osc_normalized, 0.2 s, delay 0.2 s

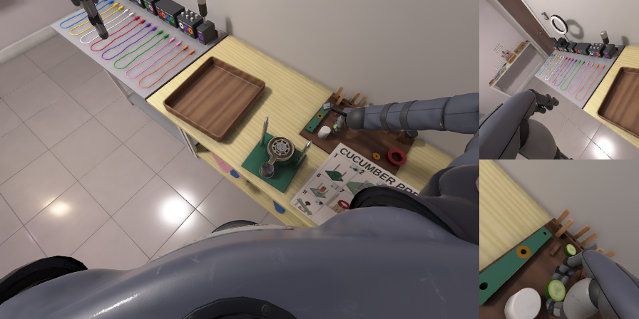R 474 -510 50, 0 0 -100, 74 -68 0, 28, tips 15 25 124, 24 68 126, 6 69 125, -10 40 59, -22 40 53. L 561 169 524, 0 0 -100, -97 -26 0, 96, tips 15 12 123, 21 -106 124, 4 -106 125, -13 -107 122, -28 -104 102. Base. Head -12 66. Camera 109 -13 754, 40 -8 -91, -21 -98 0

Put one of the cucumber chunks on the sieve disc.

[-0.031, 0.263, 0.098, 0.000, 0.000, 0.000, 0.72, 0.000, 0.000, 0.000, 0.000, 0.000, 0.000, 0.000, 0.000, 0.000, 0.000, 0.000, 0.000, 0.000, 0.000, 0.000, 0.000, 0.000, 0.000, 0.000, 0.000, 0.000, -1.00, 0.000, 0.000, 0.000, 0.000, 0.000, 0.000, 0.000, 0.000, 0.000, 0.000, 0.000, 0.000, 0.000, 0.000, 0.000, 0.000, 0.000, 0.000, 0.000, 0.000]
